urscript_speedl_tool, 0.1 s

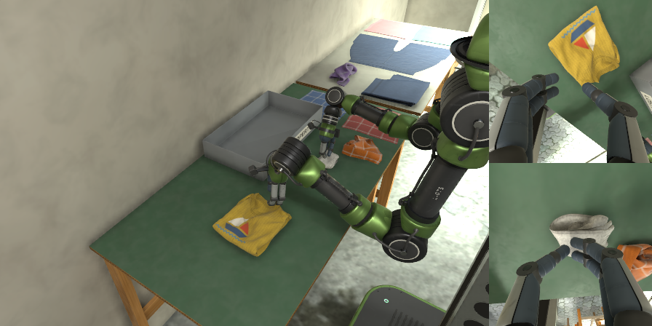R 290 939 1222, 3 100 6, 52 -7 85, 1, tips 0 -9 145, 12 8 146, -12 8 146. L 50 783 828, -14 99 10, -14 -12 98, 35, tips 0 27 146, 12 -26 146, -12 -25 147. Base. Camera 1004, -3 62 78, 100 4 0

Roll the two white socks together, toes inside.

speedl(in_tool([-0.009, -0.037, 0.027, -0.15, 0.06, -0.45]), a=5) # right
rq_move(214) # right
set_thumb([0.000, 0.000, 0.000]) # right
set_index([0.000, 0.000, 0.000]) # right
set_middle([0.000, 0.000, 0.000]) # right
speedl(in_tool([0.000, 0.000, 0.000, 0.00, 0.00, 0.00]), a=5) # left
rq_move(185) # left
set_thumb([0.000, 0.000, 0.000]) # left
set_index([0.000, 0.000, 0.000]) # left
set_middle([0.000, 0.000, 0.000]) # left
set_base([0.000, 0.000, 0.00])
